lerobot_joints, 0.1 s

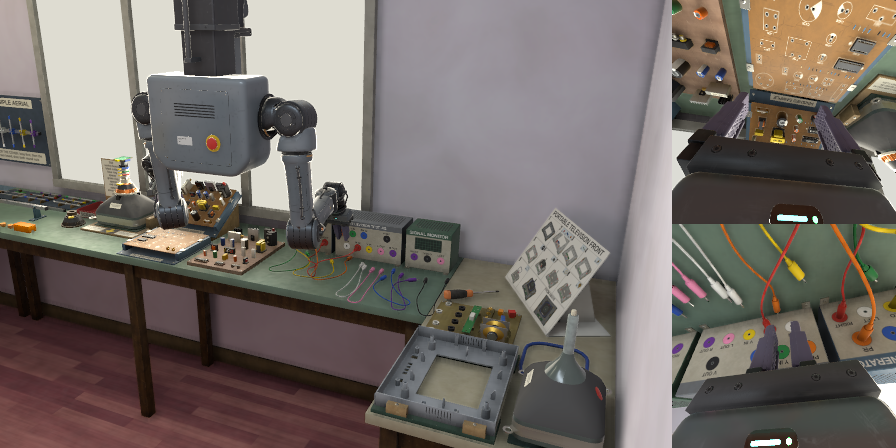R joints -5 5 -9 105 7 -77 7, 481 -220 108, 39 -2 -92, 6 100 0, 21. L joints -5 -10 33 124 53 -100 -87, 337 439 184, 39 -1 -92, 2 100 0, 94. Torso joints 529. Base. Camera -1500 -1006 887, 87 36 -33, 38 -92 0
{"right_j1.pos": -4.8, "right_j2.pos": 4.6, "right_j3.pos": -9.2, "right_j4.pos": 104.8, "right_j5.pos": 6.6, "right_j6.pos": -77.0, "right_j7.pos": 7.3, "right_grip.pos": 22, "left_j1.pos": -4.8, "left_j2.pos": -10.0, "left_j3.pos": 33.5, "left_j4.pos": 124.1, "left_j5.pos": 52.6, "left_j6.pos": -99.8, "left_j7.pos": -87.2, "left_grip.pos": 100, "t1.pos": 529.1, "forward.pos": 0.0, "left.pos": 0.0, "turn_left.pos": 0.0}

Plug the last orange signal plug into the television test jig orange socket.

{"right_j1.pos": -5.7, "right_j2.pos": 3.7, "right_j3.pos": -6.4, "right_j4.pos": 103.9, "right_j5.pos": 5.0, "right_j6.pos": -75.2, "right_j7.pos": 6.1, "right_grip.pos": 22, "left_j1.pos": -4.8, "left_j2.pos": -10.0, "left_j3.pos": 33.5, "left_j4.pos": 124.1, "left_j5.pos": 52.6, "left_j6.pos": -99.8, "left_j7.pos": -87.2, "left_grip.pos": 100, "t1.pos": 529.1, "forward.pos": 0.1, "left.pos": 0.0, "turn_left.pos": 0.0}
